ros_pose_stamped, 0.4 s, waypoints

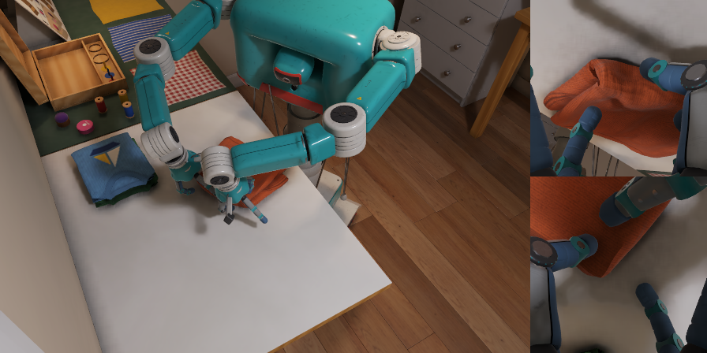R 505 -59 50, -34 13 -93, 91 -18 -36, 47, tips 0 -30 123, 96 0 109, 0 30 123, -97 0 108. L 498 67 50, -35 0 -94, 91 -24 -34, 47, tips 0 30 123, 92 0 112, 0 -30 123, -92 0 112. Base. Camera 1077 497 982, -55 -34 -76, -53 85 0
right_pose: {position: {x: 0.5052, y: -0.0592, z: 0.0498}, orientation: {x: -0.763, y: -0.619, z: 0.092, w: 0.162}}
right_gripper: {position: 0.0472}
right_thumb: {thumb_x: 0.0000, thumb_y: -0.0303, thumb_z: 0.1234}
right_index: {index_x: 0.0963, index_y: 0.0000, index_z: 0.1085}
right_middle: {middle_x: 0.0000, middle_y: 0.0303, middle_z: 0.1229}
right_ring: {ring_x: -0.0966, ring_y: 0.0000, ring_z: 0.1083}
left_pose: {position: {x: 0.4981, y: 0.0673, z: 0.0500}, orientation: {x: -0.776, y: -0.606, z: 0.141, w: 0.108}}
left_gripper: {position: 0.0470}
left_thumb: {thumb_x: 0.0000, thumb_y: 0.0304, thumb_z: 0.1231}
left_index: {index_x: 0.0925, index_y: 0.0000, index_z: 0.1118}
left_middle: {middle_x: 0.0000, middle_y: -0.0300, middle_z: 0.1232}
left_ring: {ring_x: -0.0925, ring_y: 0.0000, ring_z: 0.1118}
base: {forward: 0.0000, left: 0.0000, turn_left: 0.000}

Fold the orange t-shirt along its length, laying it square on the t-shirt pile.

right_pose: {position: {x: 0.4873, y: -0.0605, z: 0.1102}, orientation: {x: -0.780, y: -0.620, z: 0.029, w: 0.081}}
right_gripper: {position: 0.0532}
right_thumb: {thumb_x: 0.0000, thumb_y: -0.0333, thumb_z: 0.1234}
right_index: {index_x: 0.0962, index_y: 0.0000, index_z: 0.1094}
right_middle: {middle_x: 0.0000, middle_y: 0.0333, middle_z: 0.1229}
right_ring: {ring_x: -0.0958, ring_y: 0.0000, ring_z: 0.1084}
left_pose: {position: {x: 0.4817, y: 0.0692, z: 0.1106}, orientation: {x: -0.788, y: -0.610, z: 0.075, w: 0.027}}
left_gripper: {position: 0.0539}
left_thumb: {thumb_x: 0.0000, thumb_y: 0.0334, thumb_z: 0.1231}
left_index: {index_x: 0.0935, index_y: 0.0000, index_z: 0.1106}
left_middle: {middle_x: 0.0000, middle_y: -0.0340, middle_z: 0.1232}
left_ring: {ring_x: -0.0945, ring_y: 0.0000, ring_z: 0.1098}
base: {forward: -0.0002, left: 0.0000, turn_left: 0.000}
